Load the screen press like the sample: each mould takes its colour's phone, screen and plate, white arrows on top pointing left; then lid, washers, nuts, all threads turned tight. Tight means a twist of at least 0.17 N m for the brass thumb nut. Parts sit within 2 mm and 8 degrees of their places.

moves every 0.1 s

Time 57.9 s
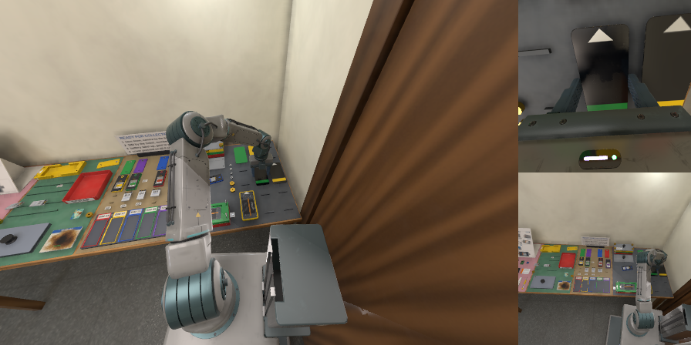C548 R504674405500600500598500519068e455569349 E409547

R498474498500499500500e494487491
R492458492500494500500e489475482
R484449484500488500500
R475451473500481500500
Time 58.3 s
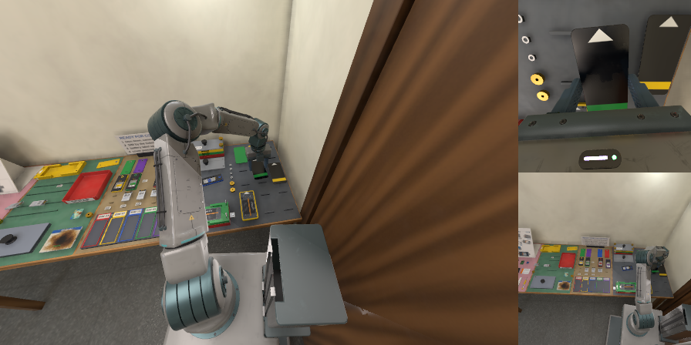C548 R501658402500600500596500527068e451559342 E409547

R467461463500475500500
R460474457500471500500
R457485454499468499500
R455493452499466499500
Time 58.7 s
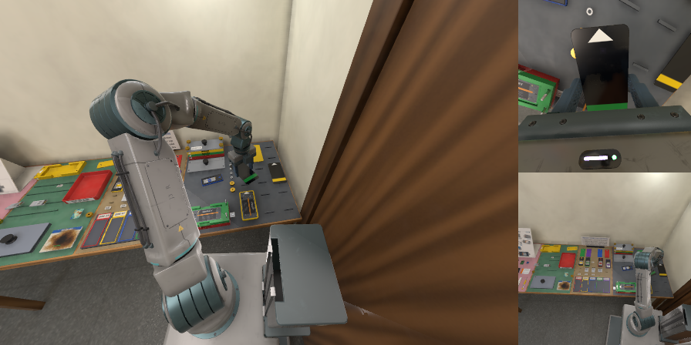C548 R485646385500600501577499564068e446540321 E409547

R455498452499466500500
R455500451499466500500e500475453
R455500452500466500500
R454501452500466500500
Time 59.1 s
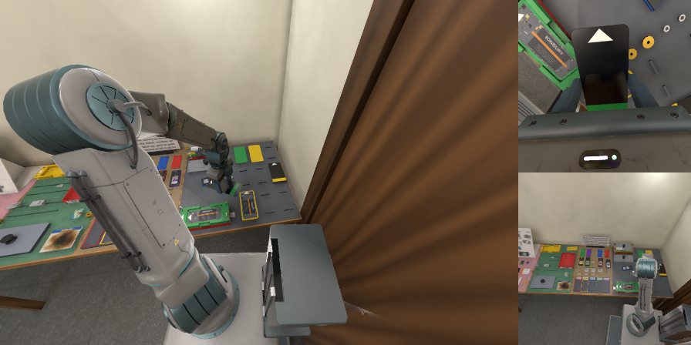C548 R463646361500600501530499595068e447528300 E409547

R456503452500467500500
R459514456499470500500
R464525462499473500500
R475533475500482500500
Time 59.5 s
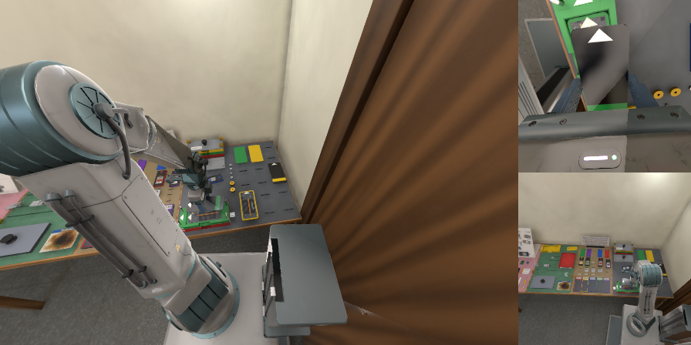C548 R447653344501600500487500599068e449524289 E409547

R487535486500490500500
R495528494
R499519499
R500509500500500501500
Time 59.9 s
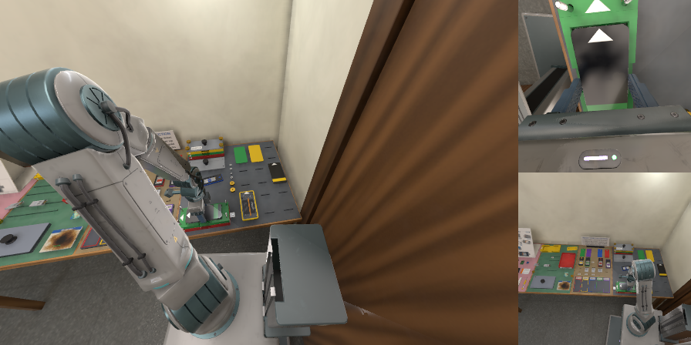C548 R445664341501600500482500598068e443528297 E409547

hold
R500499500
hold
hold
hold
